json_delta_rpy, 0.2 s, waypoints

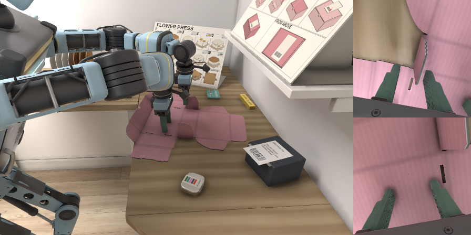R 528 89 15, 9 -4 -100, -36 -93 0, 56. L 636 220 44, 6 -2 -100, -35 -94 0, 37. Base. Camera 401 -663 517, 18 83 -53, 98 -21 2

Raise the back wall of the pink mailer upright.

{"right": {"position": {"x": -1.5, "y": -0.8, "z": -22.1}, "rotation": {"roll": -0.5, "pitch": 0.4, "yaw": 0.7}}, "left": {"position": {"x": 27.3, "y": -9.7, "z": -8.3}, "rotation": {"roll": 0.0, "pitch": 0.0, "yaw": -0.4}, "grip": 0.31}, "base": {"forward": -0.1, "left": 0.0, "turn_left": 0.0}}
